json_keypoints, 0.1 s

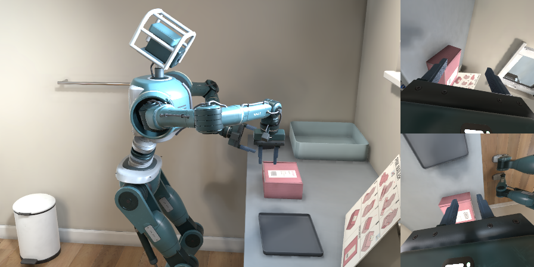R 471 -195 995, -1 11 -99, -100 -2 0, 43. L 435 180 943, 94 -24 -24, 25 -2 97, 90. Base. Camera 389 -1756 1599, -10 95 -31, 99 11 0
{"right": {"points": [472.2, -207.7, 1113.8, 503.1, -194.0, 994.4, 439.8, -195.5, 994.7]}, "left": {"points": [322.2, 208.3, 972.4, 448.5, 178.9, 996.3, 421.5, 180.7, 890.1]}, "base": [0.0, 0.0, 0.000]}

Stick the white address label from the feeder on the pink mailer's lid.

{"right": {"points": [460.4, -259.9, 1117.7, 504.1, -245.3, 998.1, 413.8, -247.4, 999.0]}, "left": {"points": [322.2, 208.3, 972.0, 448.6, 178.9, 995.8, 421.5, 180.8, 889.6]}}
